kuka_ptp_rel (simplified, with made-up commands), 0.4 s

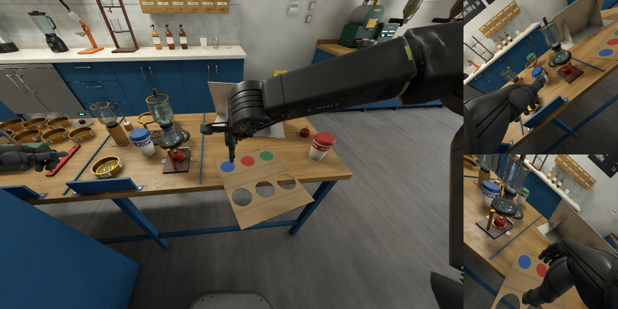R joints 129 22 -115 115 -97 60 -90, 470 7 1022, -4 6 -100, 99 13 -4, 62, tips 13 2 105, 18 76 106, 3 77 105, -10 77 102, -23 79 90. L joints 55 122 -44 127 108 -57 21, 342 421 1050, -5 -12 -99, -100 -8 6, 0, tips 55 -80 67, 20 -68 88, 4 -71 94, -11 -66 89, -26 -58 77. Torso joints 655. Base. Head 0 44. Camera 134 3 1329, 72 0 -69, 0 -100 0

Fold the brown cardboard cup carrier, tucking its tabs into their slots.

R: PTP_REL {A1 -5.75, A2 17.10, A3 -3.09, A4 7.98, A5 -7.18, A6 -15.95, A7 -10.25}
R: GRIP(52.0)
R: SET_thumb({thumb_x 0.1, thumb_y 3.7, thumb_z 0.0})
R: SET_index({index_x -0.1, index_y -1.5, index_z 0.0})
R: SET_middle({middle_x 0.0, middle_y -1.0, middle_z 0.0})
R: SET_ring({ring_x 0.0, ring_y -1.0, ring_z 0.0})
R: SET_little({little_x 0.0, little_y -1.1, little_z 0.4})
L: PTP_REL {A1 -8.70, A2 -14.09, A3 7.15, A4 -0.35, A5 -8.45, A6 1.55, A7 13.63}
L: SET_thumb({thumb_x -1.4, thumb_y -0.2, thumb_z 0.1})
